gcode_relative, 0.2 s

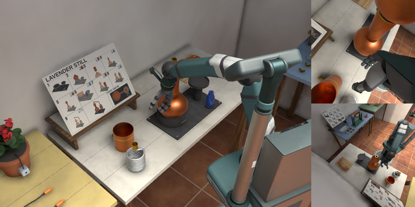R 478 277 195, -3 64 -77, 22 -74 -63, 61, tips 15 9 124, 21 85 125, 4 85 125. Base. Camera -605 764 1264, 69 -31 -66, -41 -91 0

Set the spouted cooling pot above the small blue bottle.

G91 G1 X7.0 Y45.9 Z-11.8 A-0.9 B3.0 C-1.0 S61.0
